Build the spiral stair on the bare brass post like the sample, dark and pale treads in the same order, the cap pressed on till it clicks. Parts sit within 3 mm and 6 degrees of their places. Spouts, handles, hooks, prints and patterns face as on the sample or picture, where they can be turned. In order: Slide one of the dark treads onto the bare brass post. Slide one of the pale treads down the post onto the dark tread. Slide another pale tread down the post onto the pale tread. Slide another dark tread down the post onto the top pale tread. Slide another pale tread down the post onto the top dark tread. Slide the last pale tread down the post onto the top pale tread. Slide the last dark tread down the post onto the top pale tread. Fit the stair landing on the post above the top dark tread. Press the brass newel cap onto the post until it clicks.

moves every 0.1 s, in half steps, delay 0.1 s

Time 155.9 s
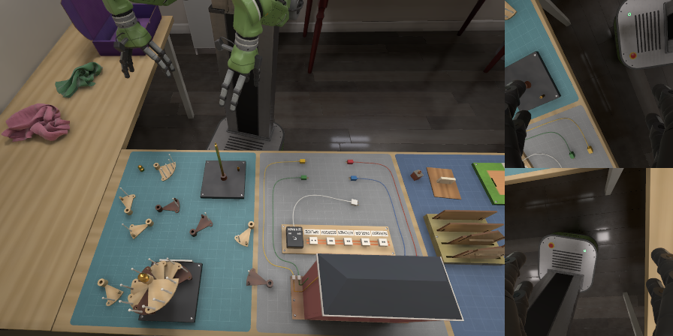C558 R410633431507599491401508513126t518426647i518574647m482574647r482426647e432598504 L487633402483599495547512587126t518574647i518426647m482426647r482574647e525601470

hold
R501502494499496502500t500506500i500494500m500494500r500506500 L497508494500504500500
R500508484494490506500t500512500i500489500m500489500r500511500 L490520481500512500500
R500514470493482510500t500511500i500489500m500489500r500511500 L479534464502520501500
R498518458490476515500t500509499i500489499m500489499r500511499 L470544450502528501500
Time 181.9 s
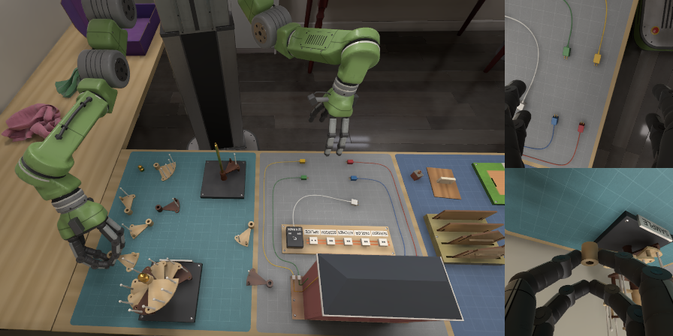C558 R412653287533578447585501553012t518487647i518515646m482506645r482494645e398606398 L550650373486598485484513598126t518574647i518426647m482426647r482574647e512606441

R548456546499458497500
R549458547499458497500
R548460549501458498500
R550460550501458498500
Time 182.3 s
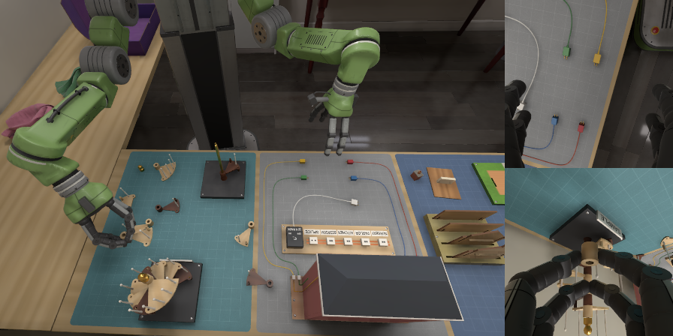C558 R423645297547578458566501575012t518487647i518515646m482506645r482494645e399605400 L550650373486598485484513598126t518574647i518426647m482426647r482574647e512606441

R550460550501458498500
R549460552501458498500
R548462554501458498500
R547462553501458498500
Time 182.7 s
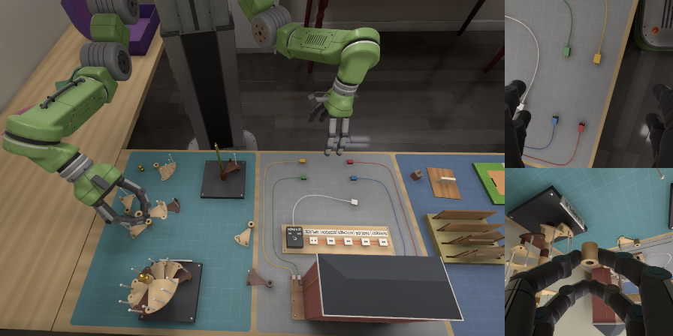C558 R433637308557577473542501591012t518487647i518515646m482506645r482494645e400603401 L550650373486598485484513598126t518574647i518426647m482426647r482574647e512606441

R548464554501458498500
R547464555501458498500
R547468555501458498500
R547468555501458498500
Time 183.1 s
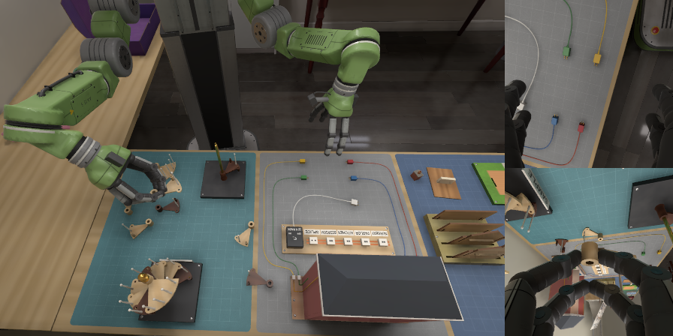C558 R443630319563577490515501599012t518487647i518515646m482506645r482494645e403599400 L550650373486598485484513598126t518574647i518426647m482426647r482574647e512606441

R548470558501458498500
R547470560503458499500
R546474561503460499500
R546476561503460499500
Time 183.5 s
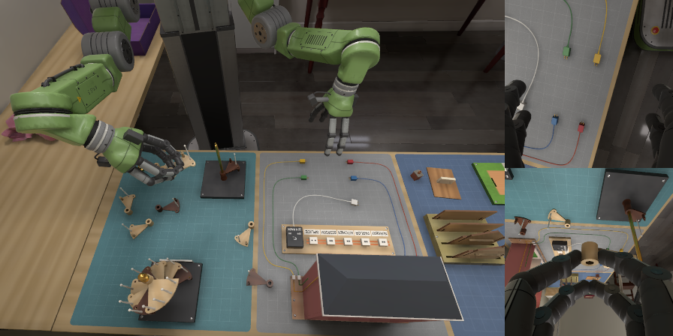C558 R453624331563577509486500599012t518487647i518515646m482506645r482494645e406595400 L551650373486598485484513598126t518574647i518426647m482426647r482574647e512606441

R548482562501458498500
R549486561501458498500
R549496561501460498500
R549502561502460501500
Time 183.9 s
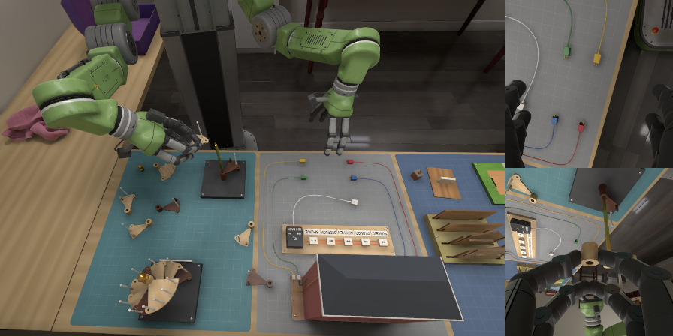C558 R463621344559576526458501591012t518487647i518515646m482506645r482494645e411591401 L551650373486598485484513598126t518574647i518426647m482426647r482574647e512606441

R549512556502464501500e526482503 Le501502498
R548516549501470498500e526488503 Le501504498
R538520539501478498500
R527516526500488500500
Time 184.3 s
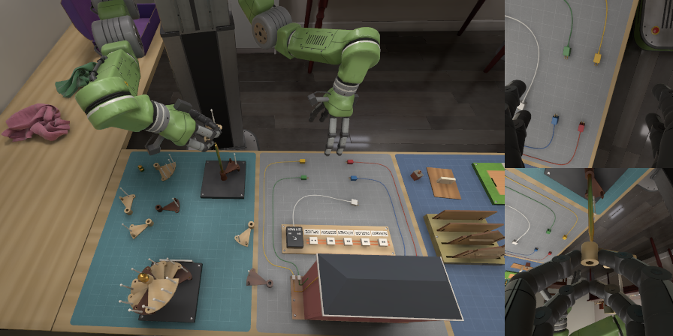C558 R472624354551576539439500580012t518487647i518515646m482506645r482494645e416589402 L551650373486598485484513598126t518574647i518426647m482426647r482574647e512606441

R513508514500494500500
Rt500509495i500489496
hold
hold
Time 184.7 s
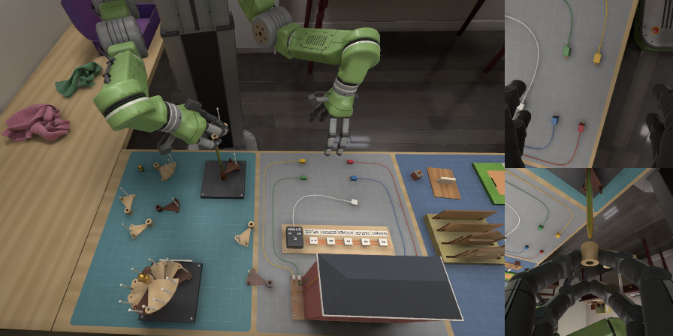C558 R474626356550576541437500578012t518488646i518516646m482506645r482494645e417590402 L551650373486598485484513598126t518574647i518426647m482426647r482574647e512606441

hold
hold
R497498501
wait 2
R497500501
hold
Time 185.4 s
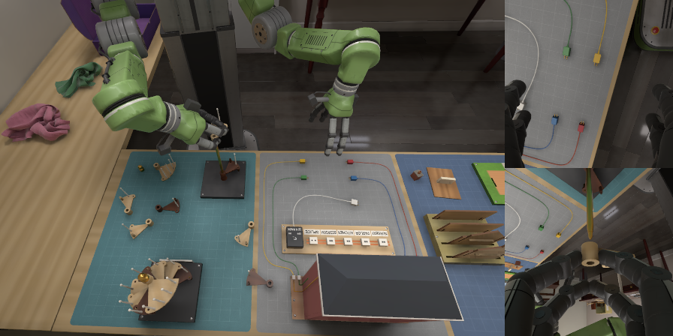C558 R474626356550576541437500578012t518488645i518516646m482506645r482494645e416590402 L551650373486598485484513598126t518574647i518426647m482426647r482574647e512606441

hold
R498504504501498503500
R498510504503494504500
R496516503
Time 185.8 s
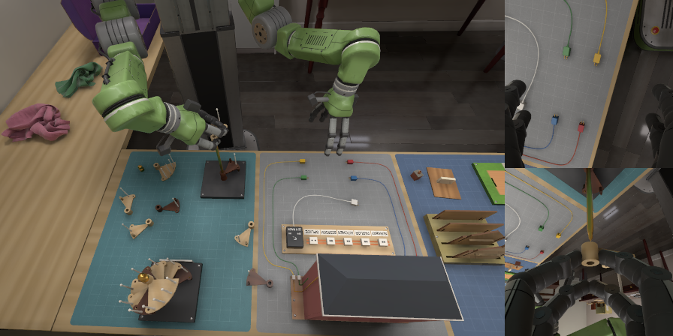C558 R474626356549577542437499577012t518488645i518516646m482506645r482494645e417590401 L551650373486598485484513598126t518574647i518426647m482426647r482574647e512606441

R497520501501498503500
R499526502
R499532502e500510500 Le501502498
R498552504
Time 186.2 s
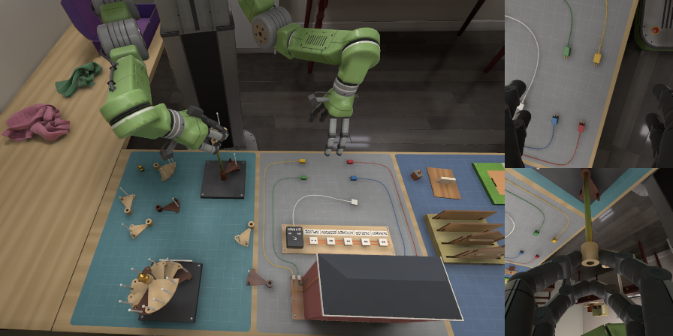C558 R474631356547577543435497576012t518488645i518516646m482506645r482494645e417592401 L551650373486598485484513598126t518574647i518426647m482426647r482574647e512606441

R498570504
R499580502
R497582501
R497582501
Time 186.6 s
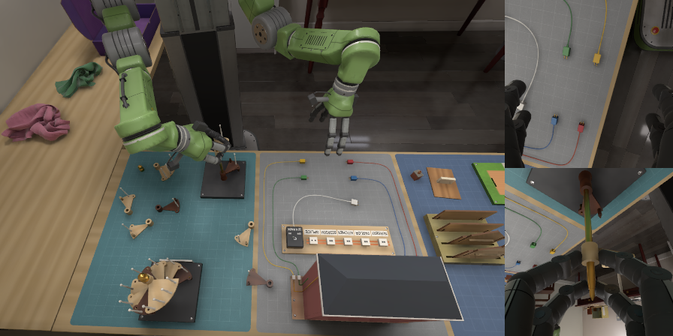C558 R474646356547577544435497576012t518488645i518516646m482506645r482494645e417599401 L551650373486598485484513598126t518574647i518426647m482426647r482574647e512606441

R499580502
R499566502
R498550504t500508497i500487496
R497530501
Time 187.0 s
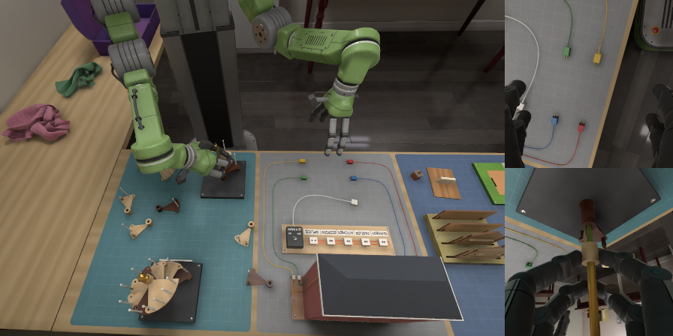C558 R474661356547577544435497576012t518488645i518516646m482506645r482494645e417604400 L551650373486598485484513598126t518574647i518426647m482426647r482574647e512606441

R497518501
R499508502
R499508502
hold
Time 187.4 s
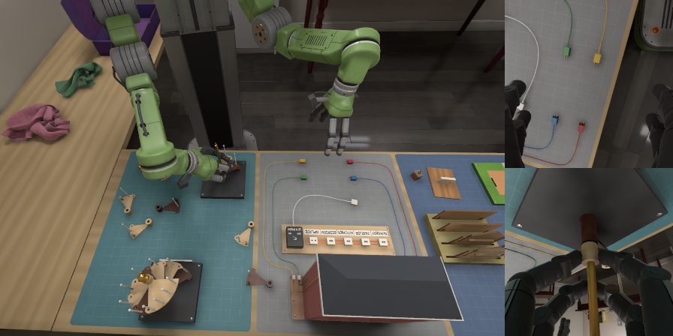C558 R474665356547577543435497576012t518488646i518516646m482506645r482494645e417606400 L551650373486598485484513598126t518574647i518426647m482426647r482574647e512606441

hold
hold
Rt500504499i500493498m500494498r500506498
R499502502t500501500i500499500m500499500r500501500
Rt500499500i500501500m500501500r500499500
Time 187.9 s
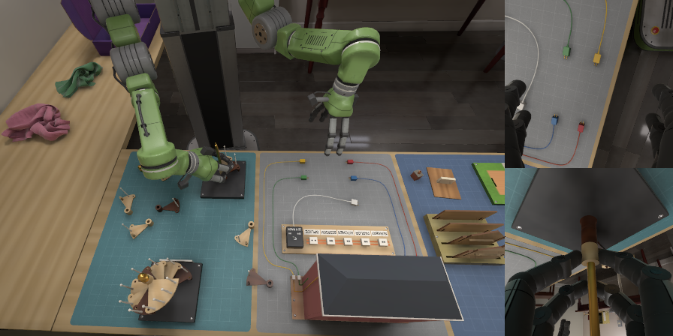C558 R474665356547577543435497576013t518487646i518516647m482506646r482494646e418606400 L551650373486598485484513598126t518574647i518426647m482426647r482574647e512606441

Rt500498500i500502500m500502500r500498500
Rt500498499m500502499r500498499
R495498502t500497500i500502500m500503500r500497500
R487494495500506500500t500492500i500507499m500512500r500488500
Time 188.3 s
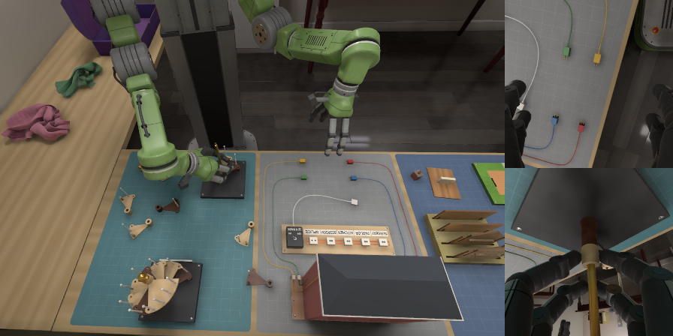C558 R474666356547577543435497576018t518485646i518519647m482509645r482492646e417606400 L551650373486598485484513598126t518574647i518426647m482426647r482574647e512606441

R474490488500512500500t500494501i500506500m500513501r500487501
R460486481498524499500i500503500
R448484479498532499500i500499500
R444482477499538502500t500499500
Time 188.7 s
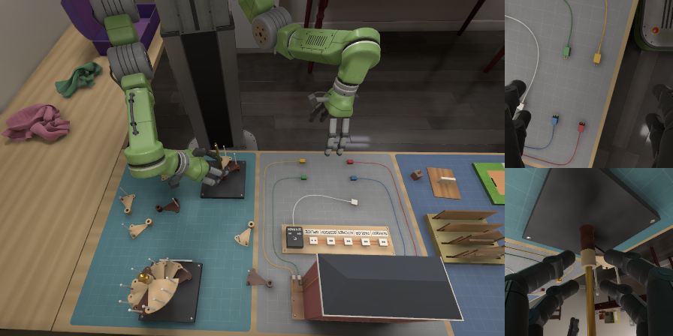C558 R467663352553577535448498585029t518479647i518523647m482521646r482479646e413607404 L551650373486598485484513598126t518574647i518426647m482426647r482574647e512606441

R446482478499540502500r500499500
R447482480499540502500
R446482482499540502500
R445482484499540502500
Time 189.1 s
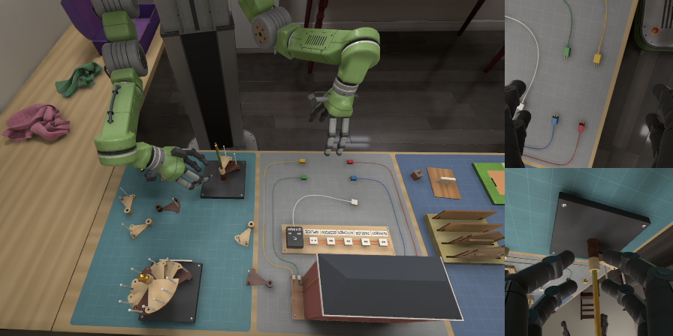C558 R456660347560578518474498597028t518478646i518522647m482521646r482478647e407609412 L551650373486598485484513598126t518574647i518426647m482426647r482574647e512606441

R444482486499540502500
R446484487499540502500
R445484488499540502500
R444486490499540502500
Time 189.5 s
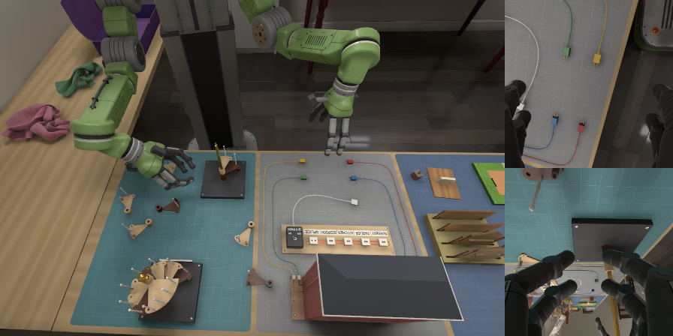C558 R445657343561579500503498600028t518478646i518522647m482521646r482478647e403610420 L550650373486598485484513598126t518574647i518426647m482426647r482574647e512606441

R442486489501540503500
R441488491501540503500
R443488492499540502500
R442490494499540502500
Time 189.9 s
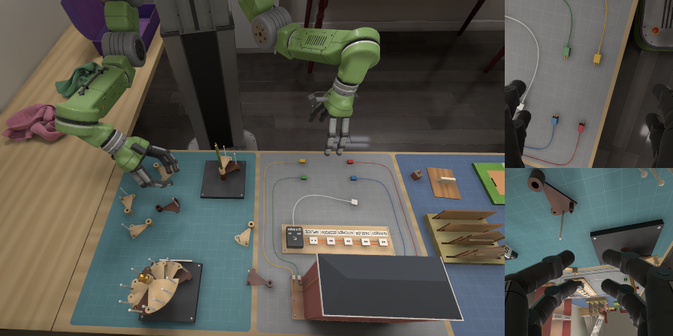C558 R433654340558580482531498595028t518478646i518522647m482521646r482478647e401611428 L550650373486598485484513598126t518574647i518426647m482426647r482574647e512606441

R440490493501540503500
R440494493501540503500
R442496494501540503500
R441498495501540503500
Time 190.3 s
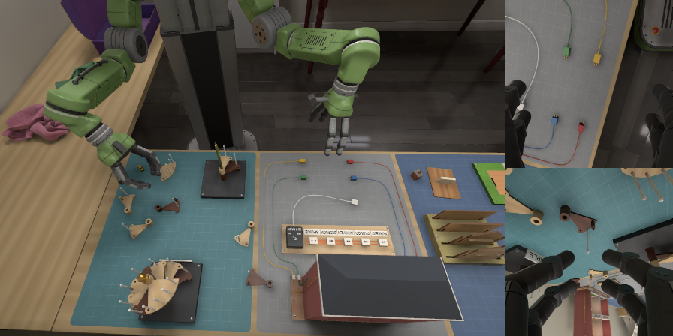C558 R420653338549581467557498582028t518478646i518522647m482521646r482478647e401612434 L550650373486598485484513598126t518574647i518426647m482426647r482574647e512606441

R440500493501540503500
R440504493501540503500
R440508493501540503500
R443516492501540503500
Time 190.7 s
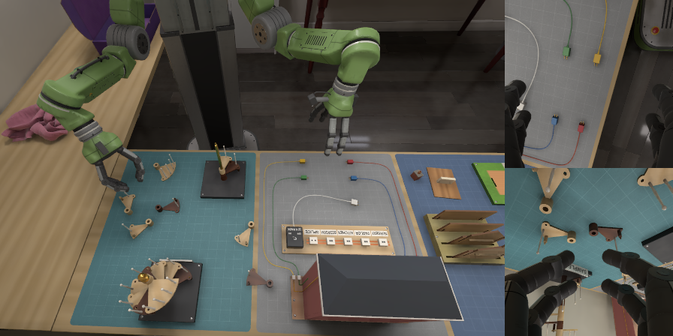C558 R408654336537582456578499563028t518478646i518522647m482521646r482478647e402612438 L550650373486598485484513598126t518574647i518426647m482426647r482574647e512606441

R448522488501540503500
R458528486501536503500
R467532485501532503500
R481534485502524501500
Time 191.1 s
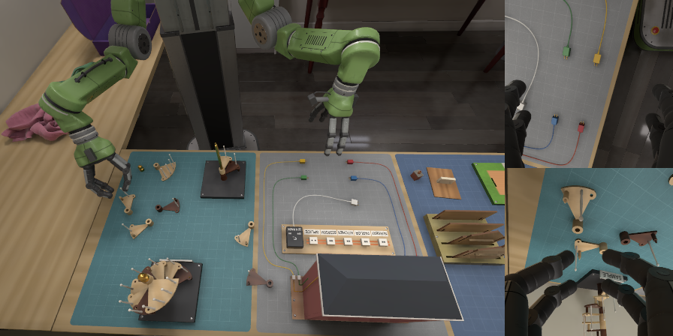C558 R398659333524583449591499541028t518478646i518522647m482521646r482478647e402613439 L550650373486598485484513598126t518574647i518426647m482426647r482574647e512606441

R492530486500516500500
R499518493499508502500
R501506498
hold
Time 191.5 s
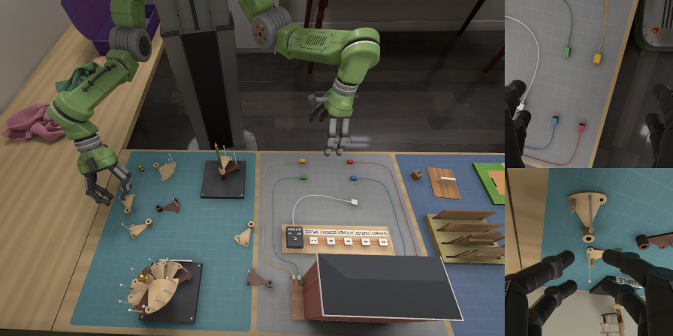C558 R397664330519583448594500534028t518478646i518522647m482521646r482478647e402614439 L550650373486598485484513598126t518574647i518426647m482426647r482574647e512606441

hold
R506534485
R513568468
R512574465
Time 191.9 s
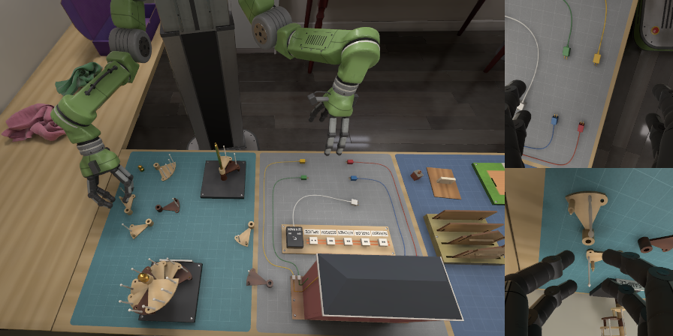C558 R398670327519583448594500534028t518478646i518522647m482521646r482478647e401616436 L551650373486598485484513598126t518574647i518426647m482426647r482574647e512606441

R510552473
R505526487
R503508499
hold
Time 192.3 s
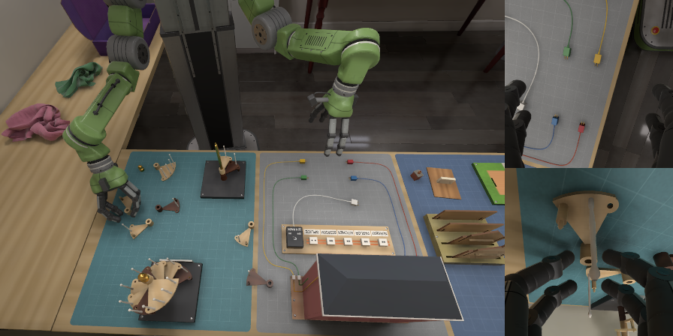C558 R400678323519583448594500534028t518478646i518522647m482521646r482478647e401617432 L550650373486598485484513598126t518574647i518426647m482426647r482574647e512606441

R500498504500502500500
hold
hold
hold
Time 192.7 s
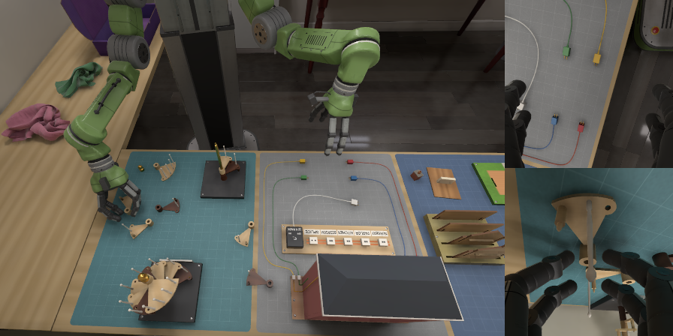C558 R400678324519583448594500533028t518478646i518522647m482521646r482478647e401617432 L550650373486598485484513598126t518574647i518426647m482426647r482574647e512606441

hold
Rt500505500i500495500m500495500r500505500
hold
Ri500495500r500505500
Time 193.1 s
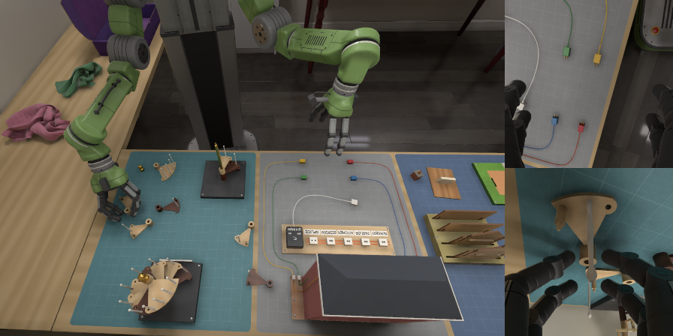C558 R400678324519583448594500533022t518481646i518519647m482518647r482481647e401617432 L550650373486598485484513598126t518574647i518426647m482426647r482574647e512606441

Rt500505500i500495500m500495500r500505500
Ri500495500m500495500r500505500
Rt500505500i500495500m500495500r500505500
Rt500499500i500500499m500495500r500505500
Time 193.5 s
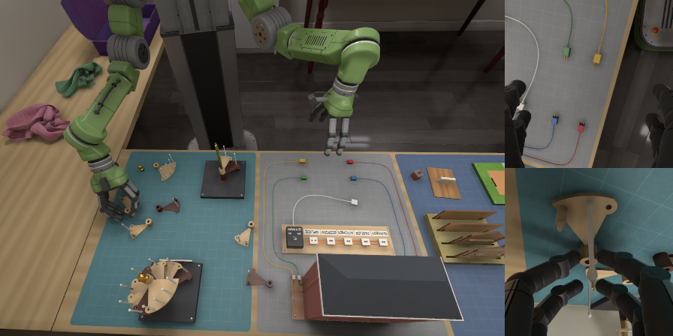C558 R400678324519583448594500533014t518485647i518515647m482513647r482487647e401617432 L550650373486598485484513598126t518574647i518426647m482426647r482574647e512606441

Rt500499500m500495500r500505500
Ri500500499m500495500r500505500
Rm500495500r500505500
Ri500501501m500495500r500505500
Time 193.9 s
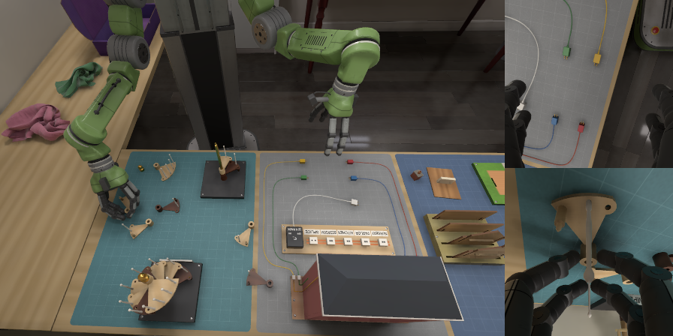C558 R400678324519583448594500533016t518484647i518516646m482508647r482492647e401617432 L550650373486598485484513598126t518574647i518426647m482426647r482574647e512606441

Rt500505499i500495499m500496498r500504498
Rt500509497i500489496m500491495r500509495
Rt500511496i500485494m500487493r500513493
hold
hold
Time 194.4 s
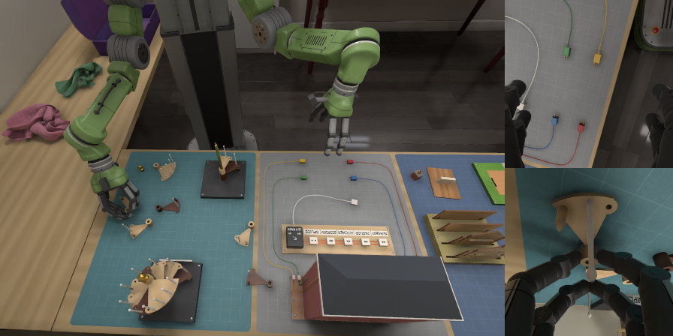C558 R400678324519583448594500533012t518486646i518515646m482506646r482494646e401617432 L550650373486598485484513598126t518574647i518426647m482426647r482574647e512606441

R507474504500498500500i500487495
R519448508
R541430513500496500500
R559426521500496500500
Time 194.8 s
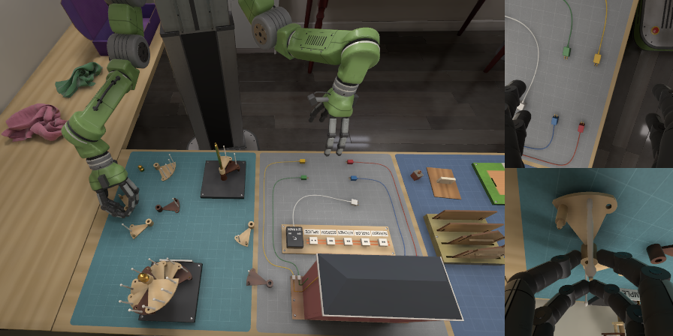C558 R402671325519583448594500534012t518487646i518515646m482506646r482494646e401615434 L550650373486598485484513598126t518574647i518426647m482426647r482574647e512606441

R574424527500494500500
R580428529500494500500
R582432529500494500500
R584434530503494499500
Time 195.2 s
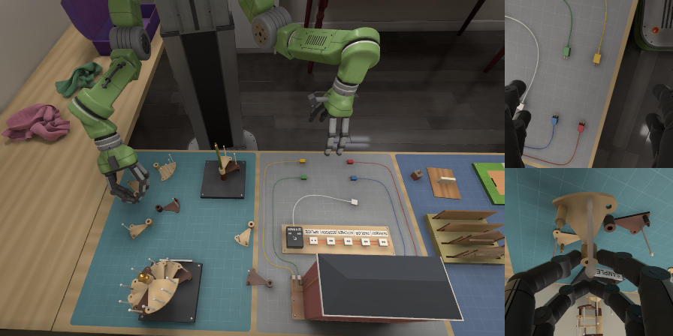C558 R418656330520583448593501538012t518487646i518515646m482506646r482494646e402612439 L551650373486598485484513598126t518574647i518426647m482426647r482574647e512606441

R584436530503494499500
R583436531501494498500
R585438532501492498500e503494495
R586438535e507490488 Le501504498
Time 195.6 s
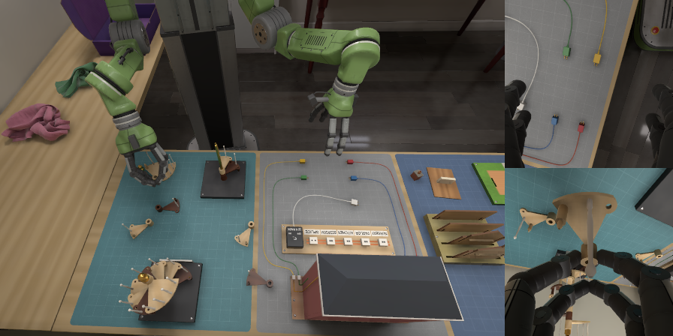C558 R435643336522583449591501541012t518487646i518515646m482506646r482494646e403610440 L551650373486598485484513598126t518574647i518426647m482426647r482574647e512606441

R587440536502494501500
R587442536502494501500
R588450539501492498500
R589456541501494498500
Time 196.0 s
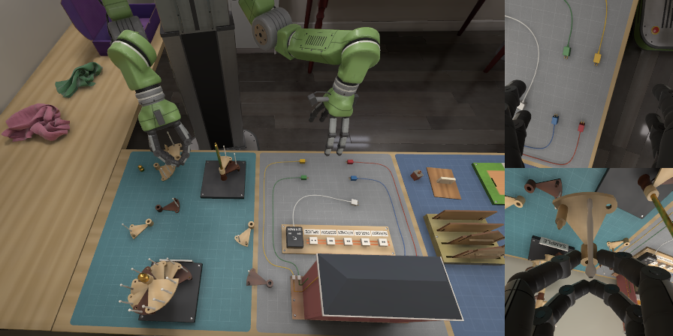C558 R453631343523584451590501544012t518487646i518515646m482506646r482494646e405606437 L551650373486598485485513598126t518574647i518426647m482426647r482574647e512607441

R583468540500494500500
R573478537
R553492529503496499500
R532498520
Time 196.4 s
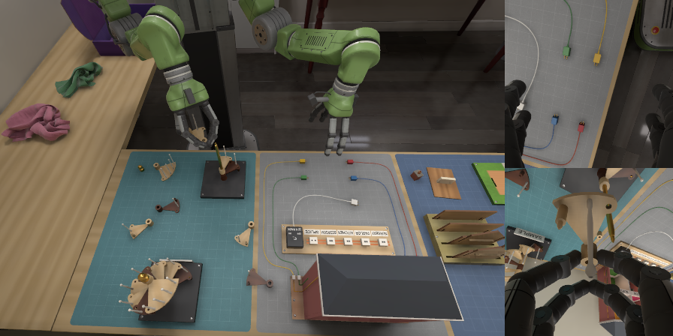C558 R470625350525584451588501547012t518487646i518515646m482506646r482494646e409604434 L551650373486598485484513598126t518574647i518426647m482426647r482574647e512607441

R515502510501498498500
R503500504
hold
hold
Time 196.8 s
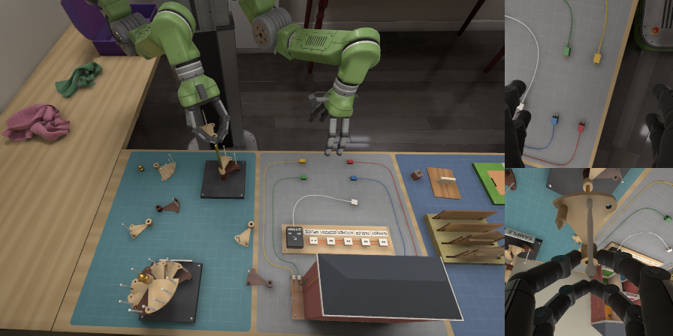C558 R473626352526584452588501548012t518487646i518515646m482506646r482494646e409604434 L551650373486598485484513598126t518574647i518426647m482426647r482574647e512607441

R497504501
R498510499502500501500
R498516499
R497520501
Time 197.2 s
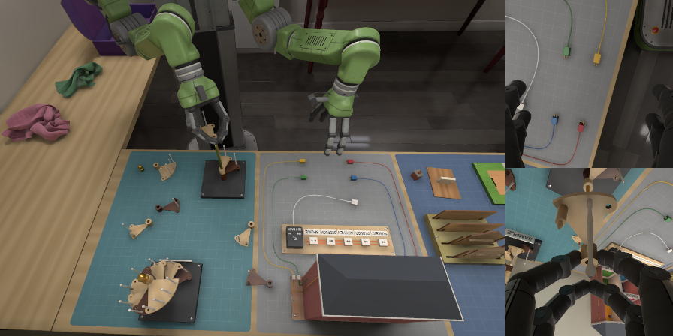C558 R473627352525585453588500548012t518487646i518515646m482506646r482494646e409605434 L551650373486598485484513598126t518574647i518426647m482426647r482574647e512607441

R496526503
R496534503
R499556502
R499582502
